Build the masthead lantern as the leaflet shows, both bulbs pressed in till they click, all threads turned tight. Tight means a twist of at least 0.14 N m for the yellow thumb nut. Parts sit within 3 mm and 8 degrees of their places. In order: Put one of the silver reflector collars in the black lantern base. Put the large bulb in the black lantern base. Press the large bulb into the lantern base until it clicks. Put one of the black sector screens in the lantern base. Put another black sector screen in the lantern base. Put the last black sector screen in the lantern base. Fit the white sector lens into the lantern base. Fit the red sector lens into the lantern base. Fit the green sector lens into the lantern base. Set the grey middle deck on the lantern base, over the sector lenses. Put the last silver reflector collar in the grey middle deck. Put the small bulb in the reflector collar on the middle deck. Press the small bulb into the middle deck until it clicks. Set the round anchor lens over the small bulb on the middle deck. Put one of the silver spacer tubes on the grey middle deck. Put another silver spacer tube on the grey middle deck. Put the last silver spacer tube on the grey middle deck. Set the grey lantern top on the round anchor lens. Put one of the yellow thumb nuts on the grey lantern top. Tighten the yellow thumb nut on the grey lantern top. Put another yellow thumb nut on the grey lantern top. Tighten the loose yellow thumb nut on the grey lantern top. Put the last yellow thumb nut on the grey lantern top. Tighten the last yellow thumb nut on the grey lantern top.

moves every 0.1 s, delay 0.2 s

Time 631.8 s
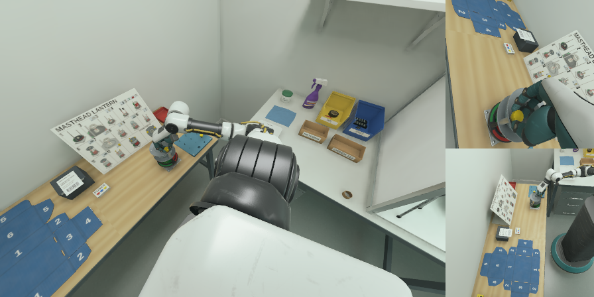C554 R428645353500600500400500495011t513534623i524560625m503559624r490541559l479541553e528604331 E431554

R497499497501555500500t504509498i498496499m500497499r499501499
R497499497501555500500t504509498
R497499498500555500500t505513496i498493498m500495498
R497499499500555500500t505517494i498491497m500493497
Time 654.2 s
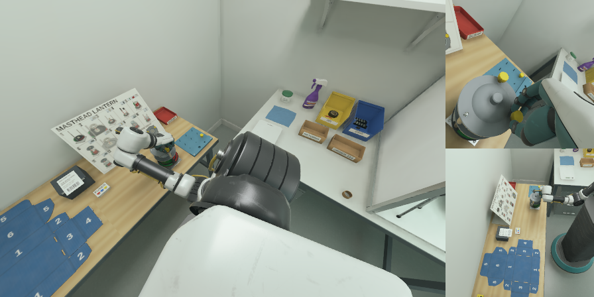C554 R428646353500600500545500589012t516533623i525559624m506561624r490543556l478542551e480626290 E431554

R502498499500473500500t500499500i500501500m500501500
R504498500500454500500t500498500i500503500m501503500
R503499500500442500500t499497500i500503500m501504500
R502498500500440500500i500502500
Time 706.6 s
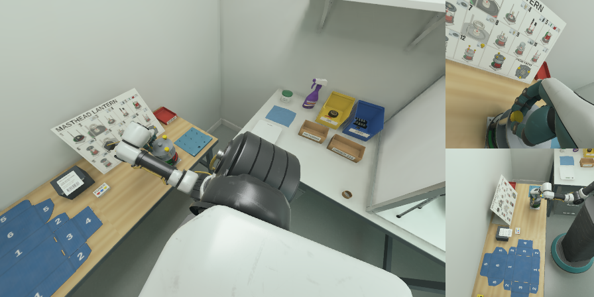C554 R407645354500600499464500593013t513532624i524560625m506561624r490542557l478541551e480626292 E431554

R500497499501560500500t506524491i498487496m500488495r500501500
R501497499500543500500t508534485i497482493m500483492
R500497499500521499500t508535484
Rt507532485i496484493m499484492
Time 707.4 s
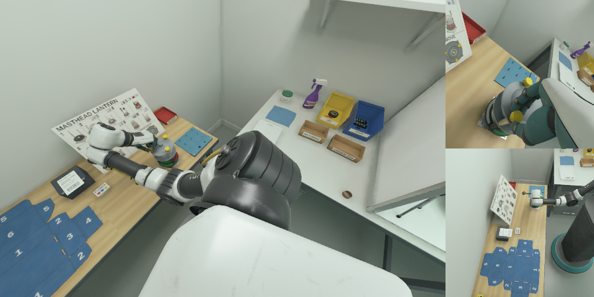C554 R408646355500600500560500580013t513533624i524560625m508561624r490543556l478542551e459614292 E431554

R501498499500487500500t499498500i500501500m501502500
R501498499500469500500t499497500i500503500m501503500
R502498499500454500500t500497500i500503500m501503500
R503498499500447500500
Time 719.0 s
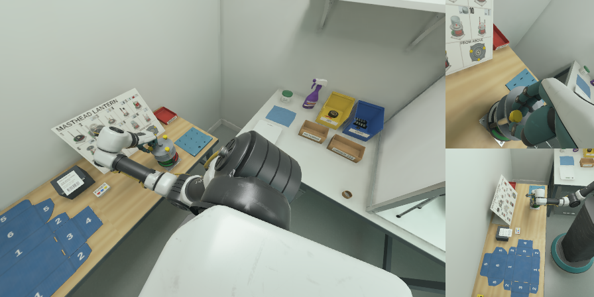C554 R408646354500600500524500597019t514529624i524565626m505562624r490543556l478542551e466620290 E431554

R500498499501446500500m501502501r500500504l500500503
R500498499501446500500m501502501r500499504l500499503
R500498499500446500500r500497504l501498506
R499498500499445500500m500501500r500498504
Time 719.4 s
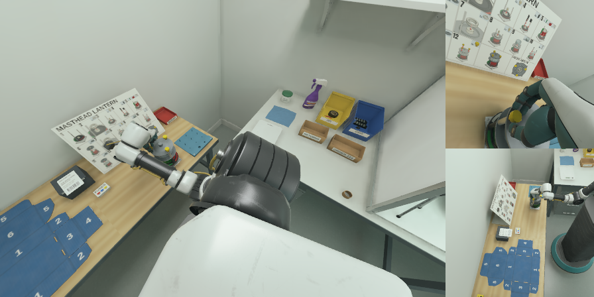C554 R408646355500600500452500588021t514528624i524566626m506564625r490542559l478542553e482626293 E431554

R499499500499445500500r500498503l500500503
R499499499499445500500m500501500r500500502l500500502
R499499499499446500500r500500502
R499498499499447500500
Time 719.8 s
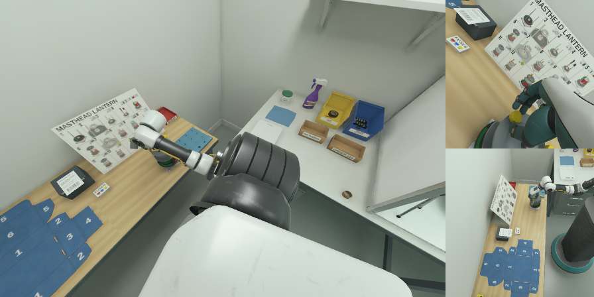C554 R408646355501600501405500531022t514528624i524566626m506565625r490539564l478540558e495624309 E431554

R499498499499446500500r500501502
R499498499499446500500
R499497499499446500500
R501497498500446500500t501500500
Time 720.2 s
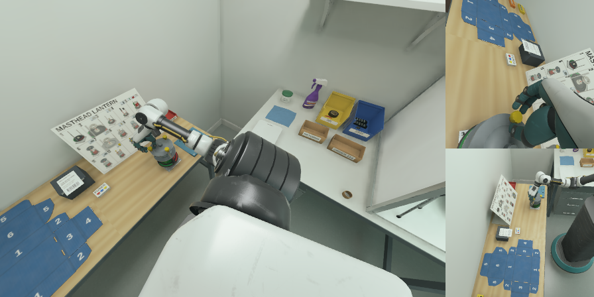C554 R407646354501600501409501458023t514528624i524566626m506566625r490540566l478539559e494615323 E431554

R502497497500448500500
R502498497499466500500
R501497497499485500500
hold
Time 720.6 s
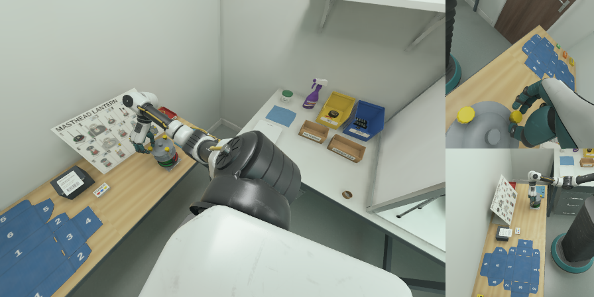C554 R408646354500600500458500409023t515528624i524565626m506566625r490541566l478539559e476605325 E431554

hold
hold
hold
hold
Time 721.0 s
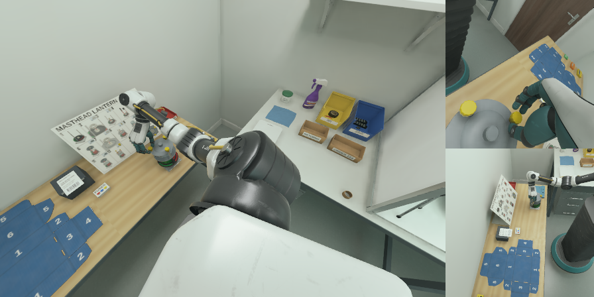C554 R408645354500600500463500407023t515528624i524565626m506566625r490541566l478539559e471603325 E431554

R500499498
hold
R501499498
hold
Rt499500500
hold
R501498499501502500500i500494500m500495500
R501498499501505500500
R501499499500515500500i499495500m500495500
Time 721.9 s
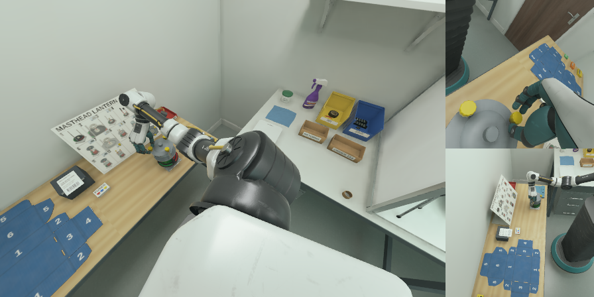C554 R408646354500600500463500407023t515527624i524565626m506566625r490541566l478539559e471603325 E431554

R502498498500531500500t501507499i499497499m500498499
R503498498500543500500t503528491i498487495m499490495r500500498l501500498
R502498497500548500500t506543479i496479490m499481490r500500497
R501498497500549501500t509550468i495474486m499475485r500500497l501500497
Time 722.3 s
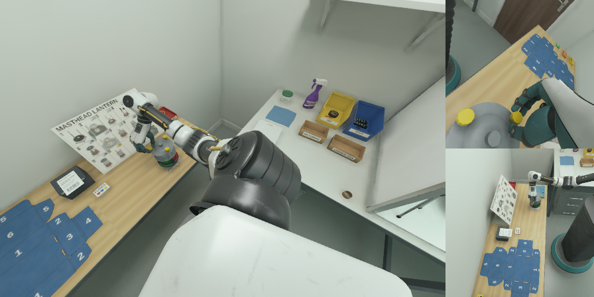C554 R408646354500600500444501417017t514528624i524560626m506561625r490541566l478539559e479607325 E431554

R499498497500549501500t510547470r500500497
R499497498501549501500t512545472i497476488m497475486r500500497l500500498
R498497498500549500500t513540477i496481491m499477487r500500497l500500498
R498497498500549500500t512534483i497485493m500482491r500500497l500501498
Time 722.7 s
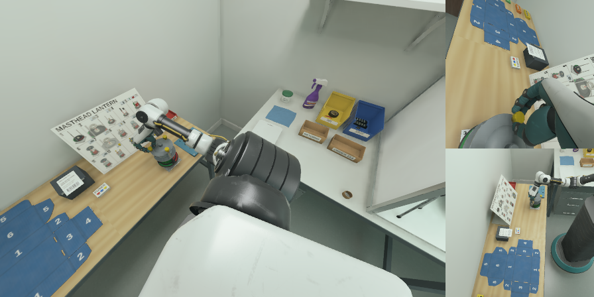C554 R408646353500600500405500469011t510533623i523557624m505561625r490540563l479540556e496615323 E431554

R498497498500549500500t511530486i495491496m498484492r500501497l501501498
R498497498501550500500t511523491i494497499m497487494r500501497l500501498
R498497499501550499500t512516494i497498499m498489495r500501497l500501498
R499498500501549499500t511514496m500490496
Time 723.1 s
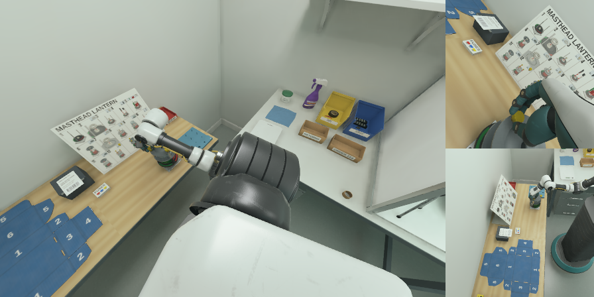C554 R407646353500600499406500534010t510533623i526553623m507563625r490541559l479540554e497623310 E431554

R499498500500549499500t510515495i498495498m500486494r500501499l500501499
R500498500500550499500t509524490i497491496m500482491r500502499
R501498501500550499500t504531484i497488494m500476487
R503498500501543498500t500534479i497485492m499477488
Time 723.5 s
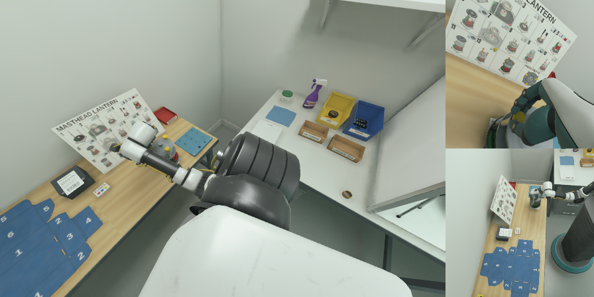C554 R407646354499600500448500585009t518535623i524555624m505564625r490542557l478542551e484627294 E431554

R505498499501530498500t500533478i497483491m500476487
R506498496500522498500t500528481
R506498494499518499500t499524486i494481492m498479490
R506498494499517499500t498518491i495483493m500482492
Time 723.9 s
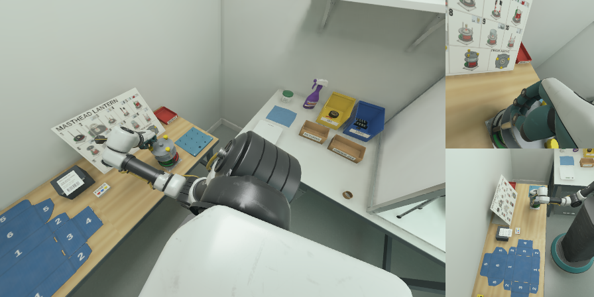C554 R407646355499600501501499600000t522549617i526555624m507559624r490543556l478542551e473623288 E431554

R506498494499517498500t496511496i497484495m501485494
R505499493499517498500t495505499i501486496m500488495l500500499
R505500493499517498500t494500501i502489497m499491496
R505501492498516498500t493496501i500492497m498493496
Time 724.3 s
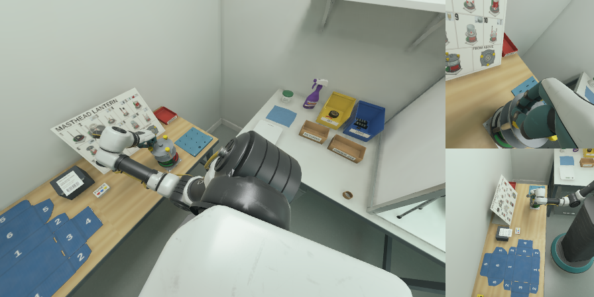C554 R407645355498600502524499597000t523550618i520557625m507559626r490543556l478542551e468620288 E431554

R506501492498516498500t493494502i498493498m499494497
R505502492498517498500t492492503i498494498m499495498l500500501
R505502492498516499500t491492503i499495498r499499501l501499502
R504502491498513499500t490491503i499496499m500496499r500499502
